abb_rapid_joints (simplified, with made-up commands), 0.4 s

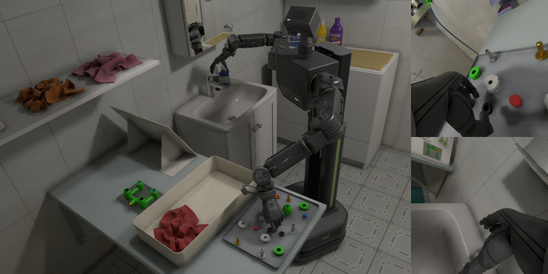R joints 92 130 -82 127 -100 64 -155, 273 -536 207, 0 0 -100, 90 -43 0, 81, tips 13 -10 103, 18 89 104, 3 90 105, -11 90 102, -24 88 86. L joints 94 55 -125 71 64 -70 112, 551 517 23, 0 0 -100, -11 -99 0, 16, tips 14 -19 91, 14 -59 92, 5 -36 62, -8 -34 56, -18 -33 50. Torso joints 739. Base. Camera 994 1276 1038, -25 -79 -55, -92 37 -11
T_ROB_R: MoveAbsJ [91.9,130.5,-81.6,127.3,-99.8,64.5,-154.9], v10, fine, tool0;
T_ROB_R: g_MoveTo 80.6;
T_ROB_R: Set_thumb [12.6,-10.4,103.3];
T_ROB_R: Set_index [17.7,89.0,104.3];
T_ROB_R: Set_middle [3.3,89.6,105.3];
T_ROB_R: Set_ring [-10.5,89.9,102.2];
T_ROB_R: Set_little [-23.7,87.9,85.8];
T_ROB_L: MoveAbsJ [94.0,54.6,-125.4,70.6,64.5,-69.9,112.4], v10, fine, tool0;
T_ROB_L: g_MoveTo 15.8;
T_ROB_L: Set_thumb [14.1,-19.2,90.8];
T_ROB_L: Set_index [13.9,-58.9,91.9];
T_ROB_L: Set_middle [5.3,-36.5,62.0];
T_ROB_L: Set_ring [-8.1,-33.7,55.7];
T_ROB_L: Set_little [-18.2,-32.6,49.9];
Set_torso [738.9];
Set_base [0.0,0.0,0.0];

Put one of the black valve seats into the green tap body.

T_ROB_R: Set_thumb [12.5,-10.3,103.3];
T_ROB_L: MoveAbsJ [92.8,54.3,-125.4,70.2,64.2,-69.0,113.1], v20, fine, tool0;
T_ROB_L: Set_thumb [13.8,-18.9,90.8];
T_ROB_L: Set_index [13.9,-58.9,91.8];
T_ROB_L: Set_middle [5.3,-36.6,61.6];
T_ROB_L: Set_ring [-8.2,-33.6,55.7];
T_ROB_L: Set_little [-18.0,-32.6,49.9];
Set_base [0.1,-0.1,0.0];
